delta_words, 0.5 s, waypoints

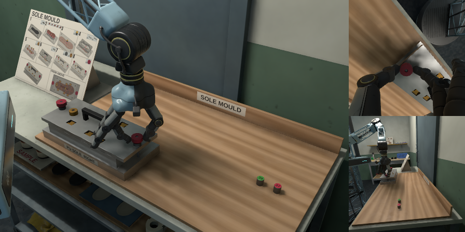R -109 611 829, 0 100 -1, -99 0 -13, 31, tips 0 -30 175, 30 114 165, 0 25 177, -30 110 169. Base. Camera 729, 0 55 84, 100 0 0

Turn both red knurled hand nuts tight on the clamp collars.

R near 1 ccw 15 open 8t500497500i500505496m500505500r500509494 B500500500
